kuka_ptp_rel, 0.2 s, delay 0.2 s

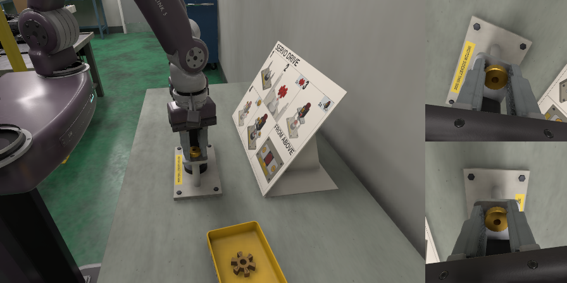R joints -22 21 33 101 0 26 -79, 388 -60 122, -1 0 -100, -98 -19 1, 29. L joints -16 20 31 104 -1 24 -62, 389 96 123, -1 1 -100, 98 19 0, 29. Torso joints 788. Base. Camera 379 -579 489, 8 83 -55, 99 -12 -4

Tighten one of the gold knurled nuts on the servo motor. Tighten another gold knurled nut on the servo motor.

R: PTP_REL {A1 -0.36, A2 -0.06, A3 0.05, A4 0.10, A5 -0.02, A6 0.07, A7 24.46}
R: GRIP(0.0)
L: PTP_REL {A1 -0.23, A2 0.36, A3 -0.20, A4 -0.62, A5 -0.31, A6 0.51, A7 -23.96}
L: GRIP(0.0)
